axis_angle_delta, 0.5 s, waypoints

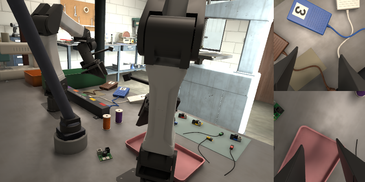R 187 -114 91, -13 26 -96, 75 66 7, 59. L 346 338 122, 34 -29 -89, -69 -72 -3, 75. Camera -216 -507 367, 66 68 -31, 73 -67 8

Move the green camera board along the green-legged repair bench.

right position: -10.6 0.5 -2.4; rotation: -0.20 0.06 0.98 27.5; gripper: 5.5
